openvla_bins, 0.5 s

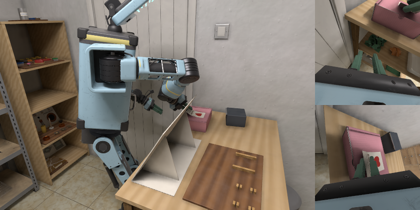R 203 27 1281, 78 45 44, 63 -56 -54, 14. L 23 45 1432, 83 55 14, -11 39 -91, 30. Base. Camera 1418, -3 -92 -39

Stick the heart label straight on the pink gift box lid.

116 111 115 128 128 128 33 128 128 128 128 128 128 69 128 128 128
